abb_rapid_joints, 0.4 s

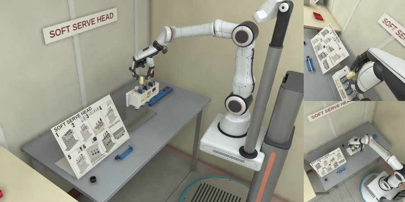R joints 4 -1 108 17 48 -60, 618 55 375, 4 2 -100, 89 45 4, 37, tips 21 38 176, 34 96 178, 9 96 178, -14 57 94, -31 55 85. Torso joints 528. Base. Camera -150 1302 1128, 41 -74 -53, -87 -50 1
MoveAbsJ [3.9,-0.7,107.7,16.9,48.3,-60.1], vmax, fine, tool0;
g_MoveTo 36.5;
Set_thumb [21.2,37.8,176.1];
Set_index [33.7,95.6,178.1];
Set_middle [8.7,95.5,178.1];
Set_ring [-13.7,56.6,93.5];
Set_little [-30.6,55.2,84.6];
Set_torso [528.4];
Set_base [0.0,0.0,0.0];

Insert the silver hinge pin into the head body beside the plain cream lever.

MoveAbsJ [4.0,-1.1,105.4,14.5,51.4,-59.0], vmax, fine, tool0;
g_MoveTo 36.9;
Set_thumb [21.4,37.7,176.1];
Set_index [34.2,96.3,178.1];
Set_middle [8.7,95.4,178.2];
Set_ring [-13.7,56.7,94.2];
Set_little [-30.3,55.2,84.7];
Set_base [0.1,0.0,0.0];
